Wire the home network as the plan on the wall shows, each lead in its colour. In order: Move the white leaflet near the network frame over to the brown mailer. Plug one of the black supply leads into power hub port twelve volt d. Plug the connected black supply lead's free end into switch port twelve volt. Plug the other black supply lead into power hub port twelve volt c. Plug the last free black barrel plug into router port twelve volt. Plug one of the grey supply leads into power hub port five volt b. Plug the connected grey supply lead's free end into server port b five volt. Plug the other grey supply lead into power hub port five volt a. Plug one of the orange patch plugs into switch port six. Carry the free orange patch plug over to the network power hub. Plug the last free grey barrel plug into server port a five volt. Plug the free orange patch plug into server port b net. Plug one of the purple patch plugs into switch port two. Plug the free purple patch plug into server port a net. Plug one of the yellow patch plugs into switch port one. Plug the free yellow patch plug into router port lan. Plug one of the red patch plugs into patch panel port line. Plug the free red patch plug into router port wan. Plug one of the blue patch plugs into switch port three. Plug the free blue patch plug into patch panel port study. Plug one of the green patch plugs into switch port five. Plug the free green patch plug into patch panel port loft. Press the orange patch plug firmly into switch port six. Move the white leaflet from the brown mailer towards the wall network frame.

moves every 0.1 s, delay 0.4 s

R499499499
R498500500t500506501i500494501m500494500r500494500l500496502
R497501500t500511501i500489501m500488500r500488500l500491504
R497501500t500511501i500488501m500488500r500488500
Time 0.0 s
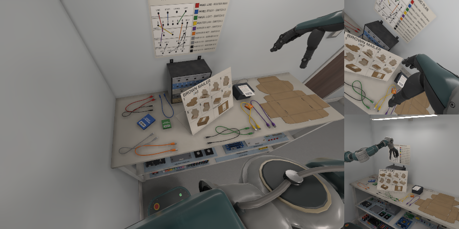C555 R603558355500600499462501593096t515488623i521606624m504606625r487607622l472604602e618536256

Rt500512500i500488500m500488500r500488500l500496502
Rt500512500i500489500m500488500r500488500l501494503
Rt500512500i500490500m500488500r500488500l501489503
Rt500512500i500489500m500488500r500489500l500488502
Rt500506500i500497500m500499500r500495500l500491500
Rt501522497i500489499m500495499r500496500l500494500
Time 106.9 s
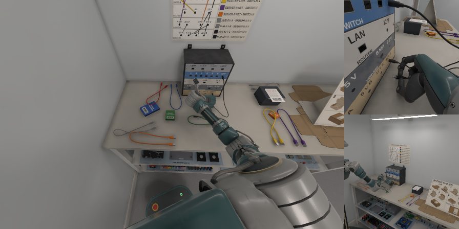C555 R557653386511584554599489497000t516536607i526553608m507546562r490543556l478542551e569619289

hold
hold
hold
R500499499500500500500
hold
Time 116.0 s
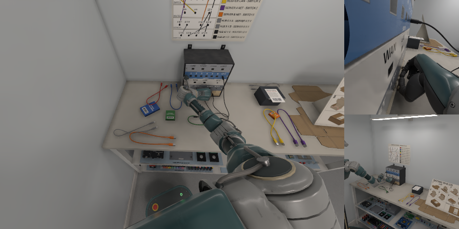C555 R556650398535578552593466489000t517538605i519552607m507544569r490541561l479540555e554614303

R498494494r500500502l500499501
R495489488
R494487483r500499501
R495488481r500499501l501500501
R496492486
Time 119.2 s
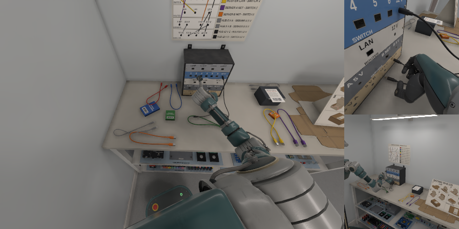C555 R555649386491586550598500518011t517529606i518566608m506544574r490540566l479539560e576616285

R499509505500500500500
R499508500
R499508499
R499507499
R500505499i500499499
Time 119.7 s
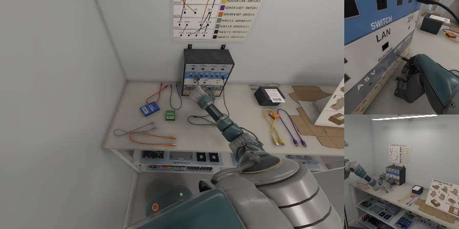C555 R554655393491587548598500518011t517529606i518566608m506544574r490540566l479539560e572616291

R500504499i500498499
hold
hold
hold
R500501499i500497499
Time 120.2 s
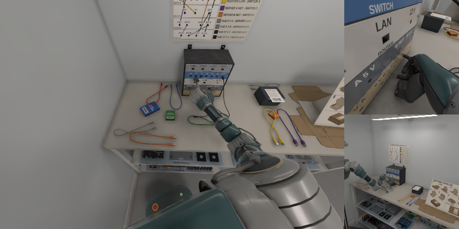C555 R554658394492587548598499518012t517529606i518566608m506544574r490540566l479539560e570617291

R500500499t500502500i500496500
Rt500505500i500495500
hold
Ri501494500
hold
Rt500501500i501494500
Rt500501500i500494499
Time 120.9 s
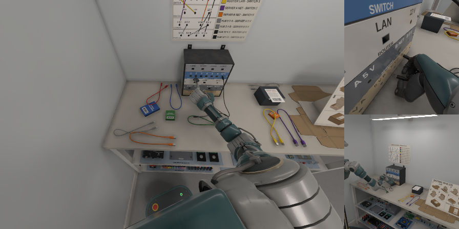C555 R554658394492587548598499518007t517532606i518564608m506544574r490540566l479539560e570617291

Rt500502500i500494499
Rt500503500i500499500
Rt500500499i500498499r500500499l500500499
Rt500502498i501496497m500500497r500500497l500500497
hold
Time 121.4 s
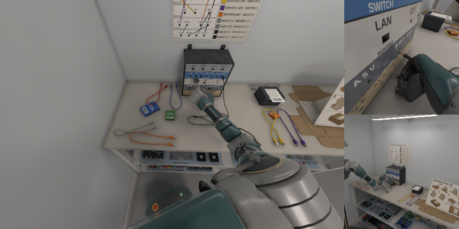C555 R554658393491587548598500518001t518534606i519556608m506544574r490540566l479539560e570617291

R499499498t500502499i500498499m500500497r500500497l501500497
R499496496t500501500m500500497r500500497
R499493494r500501498l500501498
R500490492m500500498
R500489491500500499500
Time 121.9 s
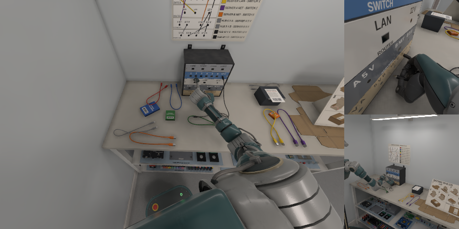C555 R554658393491587548598500518000t518535606i519555607m506544571r490540563l479539557e570617291

R501489492501503495500
R501491494501505491500
R500494496501506490500
R501496497501506491500
R501497498501505492500
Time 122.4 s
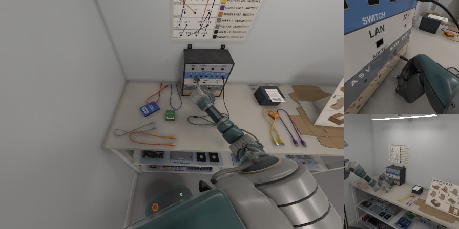C555 R554654390492587548598499518000t518535606i519555607m506544568r490541561l479540555e572617289

R501498498501504494500
hold
R500499499
R500499499500500499500
hold
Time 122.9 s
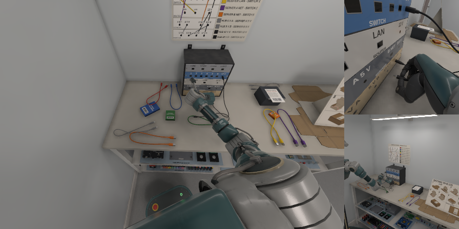C555 R556652389511586549598483508000t518535606i519555607m506544568r490541561l479540555e569617291

hold
Rt500502499i500498500
hold
R500499499501503497500t501505498i501495498
R500498500502507492500t501508497i501492496m500500499r500501498l500500499e488498510
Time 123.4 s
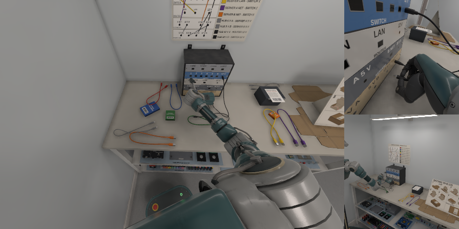C555 R556652389513586550598481507000t518535606i519555607m506544568r490541561l479540555e567617292

R498498501502509489500t501509496i502491495m500500497l500501498
R497497501502509489500t501510495i502491495r500500497
R497498500502507492500m500500497r499501497l500501498
Rm500501498l500501498
hold
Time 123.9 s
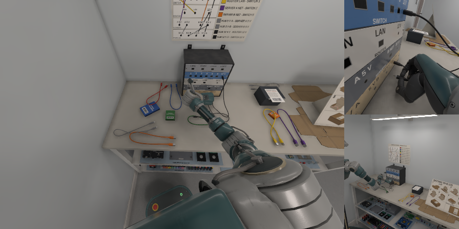C555 R556652389522584550597474501000t518535606i519554608m506544567r490541560l478540554e565617293

hold
hold
R499499499
hold
hold
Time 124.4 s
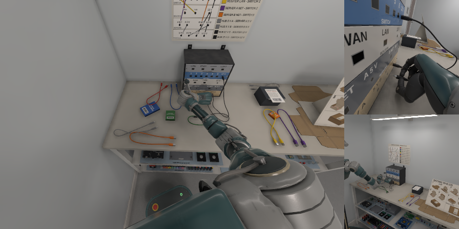C555 R556651390534580549594465493000t518535606i520554608m506545564r490542557l478542551e559617297

R500500502
R500500505501501500500
R500500507
R499500507501501499500
R499500506
R499500505
R500499504501501500500
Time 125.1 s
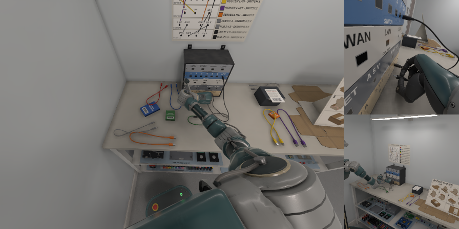C555 R556652391534580550594466492000t517535606i520554608m506545564r490542557l478542551e559617298

R500498503
R499497502501501500500t503511495i501490494m500501499r500501499
R499496502501501500500t503513493i501488492
R498496501500501500500t504515492i503486491
Rt504517490i504485489
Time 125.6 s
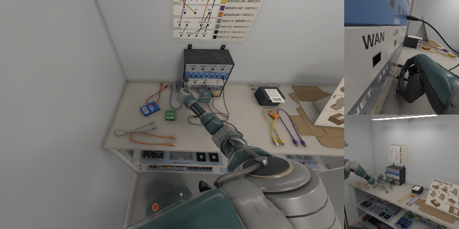C555 R556652395535579550593465490000t517535606i520554608m506545564r490542557l478542551e556616300

Rt504518489i504483488
Rt504520487i504481486
R499498500
hold
Ri504481486
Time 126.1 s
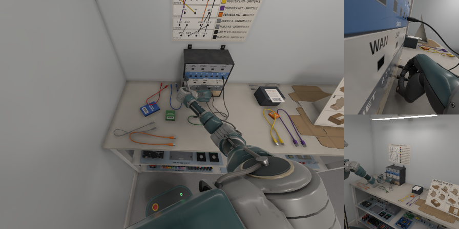C555 R556651395536579549593465489000t517536606i519554609m506546563r490543556l478542551e555615301

hold
hold
hold
hold
R500497502500499507500t504522485i505479483
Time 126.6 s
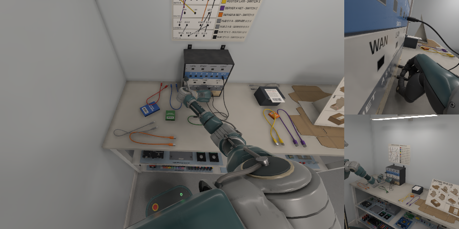C555 R556651395536579549593465489000t517536606i519554609m506546563r490543556l478542551e554615301

R500497503500498514500t505524483i506477481
R500496504502500518500
R500496505505502515500i506477480
R499497505505504504500
R498497505504504491500
R498496506505503483500t505525482i506475480
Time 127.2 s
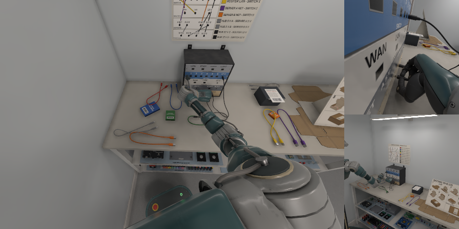C555 R556651396528582549596473490000t517536606i519555609m506546563r490543556l478542551e556615301

R498496507505502481500
R499496507504501481500
R499496507502500482500
R499496507502499482500
R500496507502499484500
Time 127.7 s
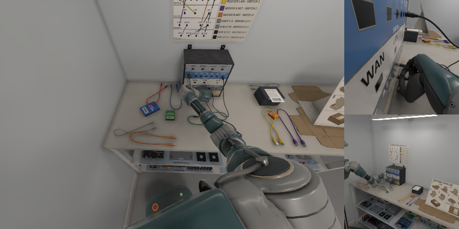C555 R556651397531579553595474483000t516537606i519555609m506546563r490543556l478542551e553616302

R500496505502499496500e499496506
R500495505502499508500
R500495505501499509500i506474478
R500495505501500504500
hold
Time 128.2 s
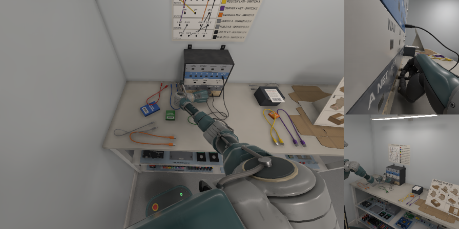C555 R557651399553564555583447482000t514537606i518555610m506546563r490543556l478542551e547614305

hold
R501496503496496506500
R501496501491493511500
R501496499491493511500
R501497498493495507500
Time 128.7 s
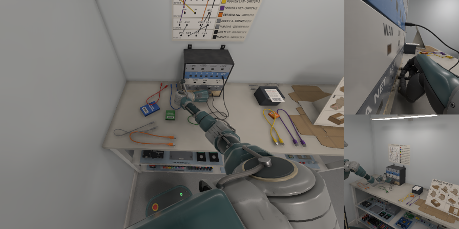C555 R557651399548568556587454482000t514537606i519555610m506546563r490543556l478542551e549614305

R500498498496497504500t505519489i504481485m500499503r500499502l501499501
Rt503505496i501496494m500499506r500499503l501498505
Rt502495501i499507498m500499509r500498508
Rt502493500i499509498m500499504r500499505
Rt502492501i499509500m500500502l500500502
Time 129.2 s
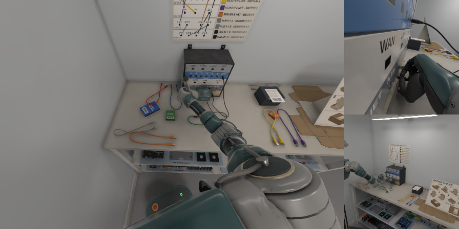C555 R556651398534579551593464494000t515537606i519555610m506546563r490543556l478542551e555615302

R500499498t501496500i500504500m500500502r500500502l500500502
Rt500499500
R500498497t500501500i500499500m500500503r500500502l500500502
R498494493
R495489488t500501500r500499501
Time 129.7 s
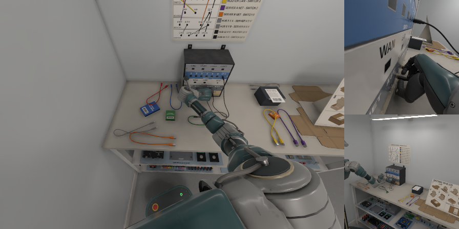C555 R556651397532580550594465495008t518530606i518563607m506544570r490541563l478540556e556615301

R494487484r500499501l501499501
R495487483
R497492488
hold
R499499499
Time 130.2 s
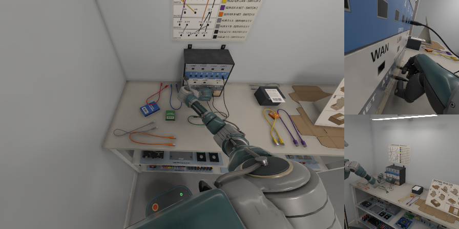C555 R556649395532580550594465495009t518530607i518564607m506544574r490541565l478540559e558615300

hold
hold
hold
R497499497500495499500t500498500i500501500
R494498495500490498500
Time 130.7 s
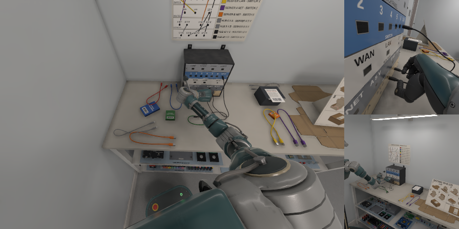C555 R554646391532580550594465495009t518531606i518564607m506544574r490540566l479539560e560616298

R491498492499485497500e521499489
R489498491499482497500e525497488
R489499491499481497500e526496487
R489499491500481497500e525496487
R489498491500481497500e525494488
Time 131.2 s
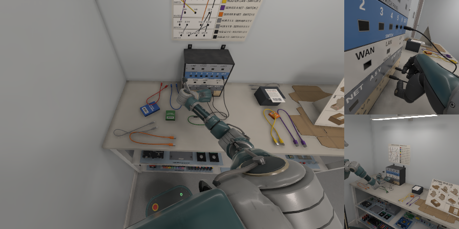C555 R553645390529580553593463504011t518529606i518565608m506544574r490540566l479539560e562617296

R488498490500481496500e525492489
R489498490500481496500e525490489
R489499489500481497500e526488490
R490498488500481497500
R492497488501481497500
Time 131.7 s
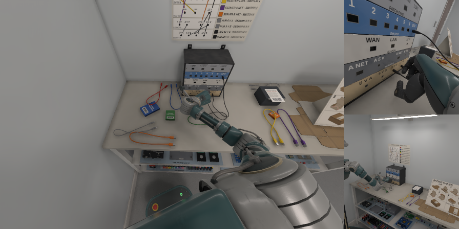C555 R546645386515579559584459534011t518529606i518565608m506544574r490540566l479539560e575615290

R494497488501481497500
R495497487500481498500
R497496486497482502500
R498496486494484506500
R500495485492485508500e529459497
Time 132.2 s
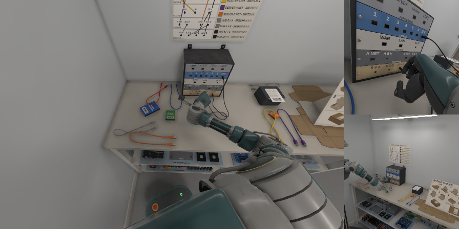C555 R541644381499579562566454560011t518529606i518565608m506544574r490540566l479539560e588608284

R502495484492485508500e528454499
R504494483491485508500
R504494482490484507500
R504493481490484506500
R504494480489484504500
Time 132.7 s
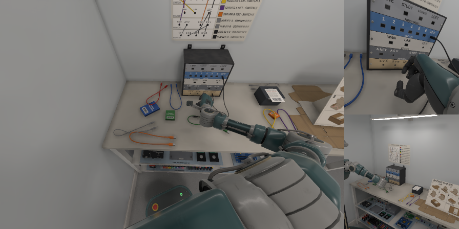C555 R539643373476582552548464580011t518529606i518565608m506544574r490540566l479539560e602594281

R504494481489485504500
R504494483489485503500
R503497484488485502500
R503500487489486501500
R502510489493491501500
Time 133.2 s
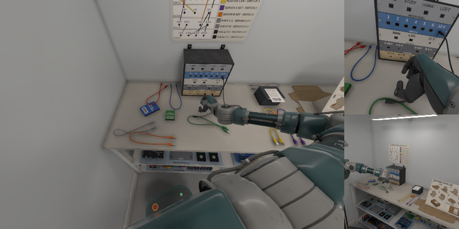C555 R541641363456586527527484595011t518529606i518565608m506544574r490540566l479539560e612567282

R501519491
R500522493
R500517497
R500510499
hold
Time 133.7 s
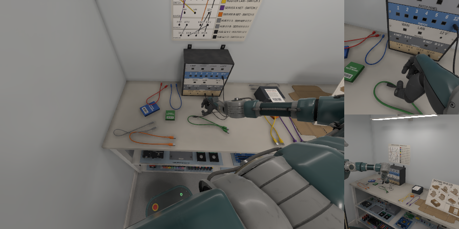C555 R542642356450586503507500600011t518529606i518565608m506544574r490540566l479539560e613550284

hold
hold
R492503499500500498500
R485507498500500497500
R480511497500500496500
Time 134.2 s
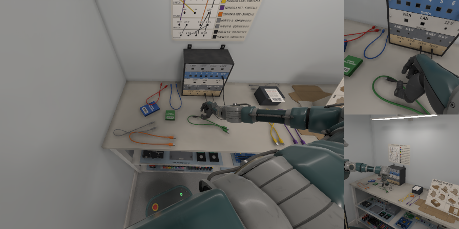C555 R542649355450586503507500600011t518529606i518565608m506544574r490540566l479539560e613558283

R482512498500500496500
R487512498
R494510498
R499507495
R500504493
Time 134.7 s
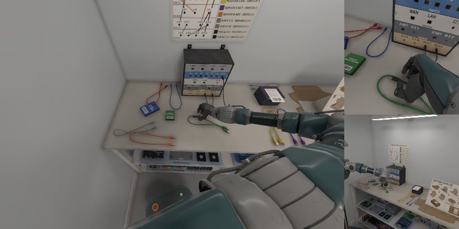C555 R537652354454589503507500600011t518529606i518565608m506544574r490540566l479539560e612566282

R499501492
R499501491
R499501494
R499503496
R499503500
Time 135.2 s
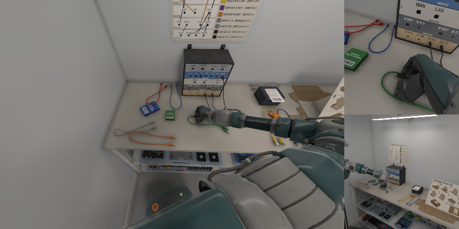C555 R535656353455589503506500600011t518529606i518565608m506544574r490540566l479539560e611573281

R500502502
hold
Ri499501501
hold
hold
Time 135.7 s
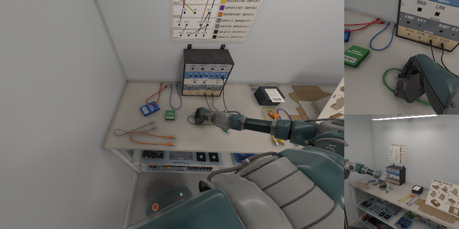C555 R534657351455589503506500600011t518529606i518565607m506544574r490540566l479539560e611574280

hold
R500500500500493500500t500501500i500500501
R500500502500486500500t500506498i501495498m500500499r500500499l500500499
R500500503499482500500t500502500i500498500m500500501r500501500l500500499
R500500502499483500500t500505498i501496498m500500499r500500499
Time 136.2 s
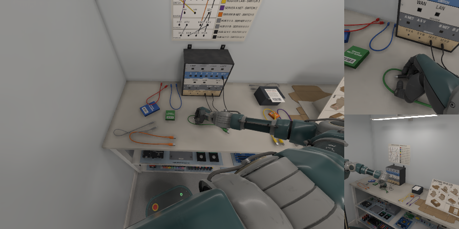C555 R535657352455589503506500600011t518529606i518565607m506544574r490540566l479539560e611574280

R501501501500487500500t501510495i502491496m500500497r500500497l500500498
R501503501501491500500t500499500i500500501m500500501r500500501l500500501
Rt500496503i499504503m500500502
Rt499495503i498505504r500500502
Ri498506504
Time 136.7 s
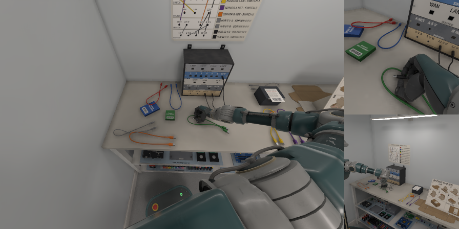C555 R535658353455589491483501598003t518534605i519560606m506544573r490540565l479539559e610569285

Rt499499500i498506503
Ri498507503
R499501498
Rt500503500i499501503
R498501498t500505500i500497502
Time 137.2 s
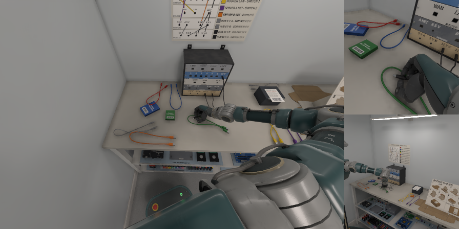C555 R536658354456589490477499597006t518531607i518559606m506544574r490540566l478539560e610567287

R498501498i500496501
Rt500503500i500495500
Ri501494500
Rt500498499i500499499
Rt501501498i501496498m500500499r500500499l501500499
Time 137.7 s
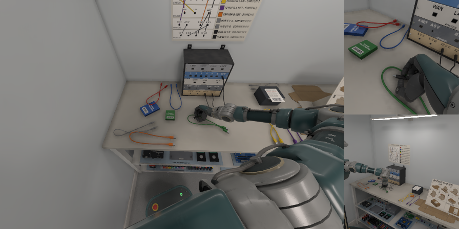C555 R536658354456589490477499597002t517535607i518559608m506544574r490540566l478539560e610567287

Rt501505497i501494497m500500497r500500497l501500497
R498499497
R498495497m500500497r500500497l501500497
R498489497m500500497r500500497
R498484499m500500497r500500497l501500498
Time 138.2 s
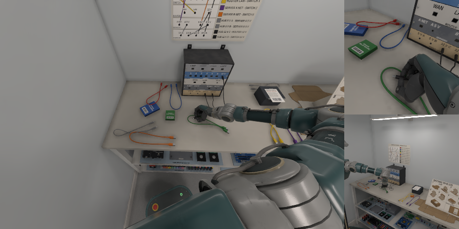C555 R536658353456589490477500597000t518535606i519556608m506544574r490540566l479539559e610567287

R497483500m500500497r500500497l500500498
R496485500
R496489500m500500497r500501497l500500498
R498493499
Rm500500497r500501498l500501498
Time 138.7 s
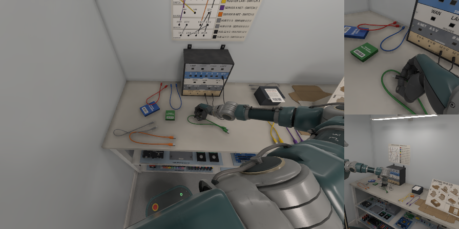C555 R535653354456589490477500597000t518535606i519555608m506544568r490540561l479539555e610565287

hold
hold
Rm500501499r499501499l500501499
hold
R498500498
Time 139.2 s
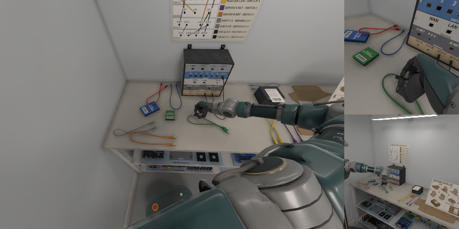C555 R534650354456589490477500597000t518535606i519555608m507544564r490541557l479540552e611562286

R497500498r500502499l500501500
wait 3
R498498499500505505500t501510495i502491494m500500501r500499501l501499501
R497495500500511510500t502516491i503485490
R495494501501514513500t502520488i504482487
R493493502501514513500t502516491i503485490m500500499r500501499l500501499e503512489
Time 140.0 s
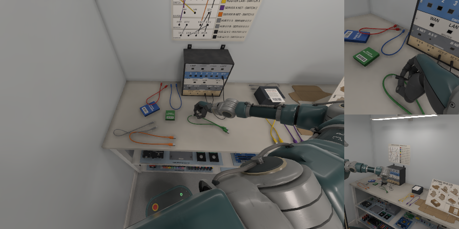C555 R534650354456589490477500597000t518535606i519555608m507545563r490543556l478542551e611563287

R491493503501514513500t501511494i502489493m500501498r500501498
R491491504502515514500t501509495i502491494
R492492504502515514500
R493491505503515514500
R491490506504515514500
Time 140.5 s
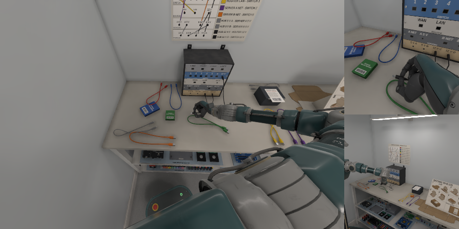C555 R531647356440580500496497600000t518536606i519555608m507545563r490543556l478542551e612566283

R492490506504515513500t501510494i500490494m500499501
R493489506504515513500t501509495i500491495
R494489506504515513500
R496489505505515513500
R499489505506515512500
